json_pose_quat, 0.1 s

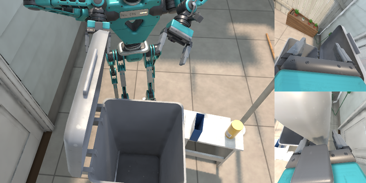R 387 -209 1230, 76 -19 -62, -6 -97 22, 79. L 570 64 1334, 82 -48 -31, -30 -82 48, 94. Camera 1102 -142 1919, -56 8 -82, 17 99 -2
{"right": {"position": [0.387, -0.209, 1.230], "rotation": [0.115, 0.900, 0.019, 0.419], "gripper": 0.079}, "left": {"position": [0.570, 0.064, 1.334], "rotation": [0.297, 0.809, 0.002, 0.507], "gripper": 0.094}}

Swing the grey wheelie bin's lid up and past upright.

{"right": {"position": [0.382, -0.260, 1.236], "rotation": [0.066, 0.898, -0.025, 0.434], "gripper": 0.078}, "left": {"position": [0.565, 0.104, 1.284], "rotation": [0.274, 0.824, -0.013, 0.495]}}
